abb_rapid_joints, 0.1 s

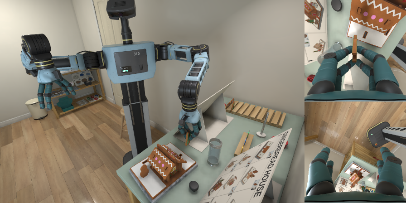R joints 110 82 -87 115 103 -110 -114, 383 -361 363, 0 0 -100, -86 50 0, 112, tips 19 -66 131, 19 66 131, -19 66 131, -19 -66 131. L joints 92 28 -106 72 -86 77 -96, 570 166 161, 3 4 -100, -76 -65 -4, 2, tips 19 8 131, 19 -10 131, -19 -5 130, -19 6 130. Torso joints 812. Base. Camera 1040 -96 606, -87 19 -45, 25 96 -8
T_ROB_R: MoveAbsJ [110.3,81.7,-86.6,115.2,103.0,-109.8,-114.0], vmax, fine, tool0;
T_ROB_R: g_MoveTo 111.7;
T_ROB_R: Set_thumb [18.6,-65.9,131.1];
T_ROB_R: Set_index [18.6,65.8,131.2];
T_ROB_R: Set_middle [-18.6,65.7,131.2];
T_ROB_R: Set_ring [-18.6,-65.7,131.2];
T_ROB_L: MoveAbsJ [91.9,27.9,-105.8,71.8,-86.3,76.6,-96.2], vmax, fine, tool0;
T_ROB_L: g_MoveTo 1.9;
T_ROB_L: Set_thumb [18.6,8.5,130.8];
T_ROB_L: Set_index [18.6,-9.6,131.1];
T_ROB_L: Set_middle [-18.6,-5.2,130.0];
T_ROB_L: Set_ring [-18.6,6.3,130.1];
Set_torso [811.9];
Set_base [0.0,0.0,0.0];

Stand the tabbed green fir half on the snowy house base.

T_ROB_R: Set_thumb [18.6,-65.8,131.2];
T_ROB_R: Set_index [18.6,65.7,131.2];
T_ROB_L: MoveAbsJ [87.5,26.4,-107.1,74.4,-89.6,71.1,-108.5], vmax, fine, tool0;
T_ROB_L: g_MoveTo 0.0;
T_ROB_L: Set_thumb [18.6,-0.1,127.3];
T_ROB_L: Set_index [18.6,4.0,125.1];
T_ROB_L: Set_middle [-18.6,5.4,124.5];
T_ROB_L: Set_ring [-18.6,-4.1,125.1];
Set_base [-0.1,0.0,0.0];
